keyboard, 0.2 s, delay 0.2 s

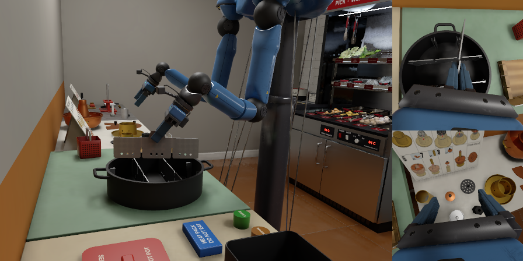R -313 204 1692, -61 79 5, -19 -21 96, 94. L -120 236 984, -60 80 -6, -11 -1 99, 7. Base. Camera 1210, 1 21 98, 100 -4 0

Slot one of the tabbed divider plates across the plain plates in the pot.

L> d6 f4 s22 q5 x7
